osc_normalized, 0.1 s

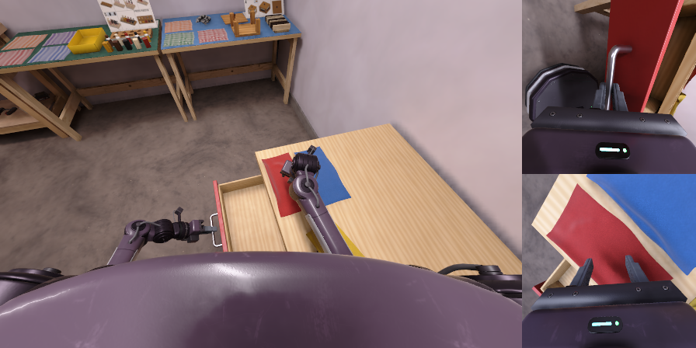R 493 -129 868, 33 2 -94, -42 -89 -17, 60. L 318 214 708, 19 -68 -71, 19 -68 71, 12. Base. Head 0 58. Camera 123 1 1498, 53 0 -85, 0 -100 0

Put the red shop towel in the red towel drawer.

[0.010, 0.004, -0.019, 0.031, 0.029, -0.109, -0.09, 0.000, 0.000, 0.000, 0.000, 0.000, 0.000, 0.99, 0.000, 0.000, 0.000, 0.000, 0.000]
